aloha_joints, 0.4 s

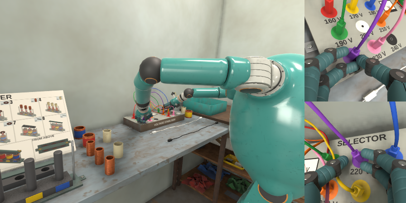R joints 66 35 -57 70 34 -43 152, 714 -116 76, 75 20 -63, 5 -97 -25, 18, tips 0 -19 145, 12 17 146, -12 15 146. L joints 85 62 -102 86 -65 10 -92, 613 180 70, 52 -52 -67, -49 -83 26, 3, tips 0 10 143, 12 -18 147, -12 -1 142. Torso joints 482. Base. Camera -166 860 411, 71 -67 -21, -68 -73 5
[1.490, 1.075, -1.788, 1.505, -1.128, 0.166, -1.605, 0.02, 0.000, 0.010, 0.143, 0.012, -0.018, 0.147, -0.012, -0.001, 0.142, 1.153, 0.618, -1.000, 1.221, 0.596, -0.754, 2.658, 0.14, 0.000, -0.019, 0.145, 0.012, 0.017, 0.146, -0.012, 0.015, 0.146, 0.482, 0.000, 0.000, 0.000]

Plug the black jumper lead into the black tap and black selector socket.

[1.668, 1.140, -1.918, 1.606, -1.179, 0.247, -1.505, 0.12, 0.000, 0.016, 0.145, 0.012, -0.017, 0.146, -0.012, -0.016, 0.147, 1.196, 0.712, -0.999, 1.374, 0.716, -0.917, 2.578, 0.16, 0.000, -0.020, 0.146, 0.012, 0.017, 0.146, -0.012, 0.017, 0.147, 0.482, 0.000, 0.000, 0.000]
